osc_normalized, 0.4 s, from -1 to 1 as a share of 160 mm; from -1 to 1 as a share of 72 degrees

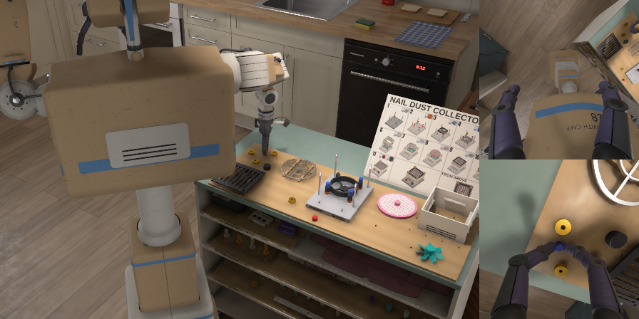R 431 -440 27, 0 1 -100, -93 36 1, 9, tips 0 -13 145, 0 13 146. L 275 72 559, 0 0 -100, 0 -100 0, 126, tips 0 75 146, 0 -74 147. Base. Camera -1210 20 1148, 81 -18 -56, -23 -97 -2

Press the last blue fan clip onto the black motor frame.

[-0.038, -0.027, 0.163, 0.000, 0.000, -0.013, 1.00, 0.000, 0.000, 0.000, 0.000, 0.000, 0.000, 0.000, 0.000, 0.000, 0.000, 0.000, 0.000, -1.00, 0.000, 0.000, 0.000, 0.000, 0.000, 0.000, 0.000, 0.000, 0.000]
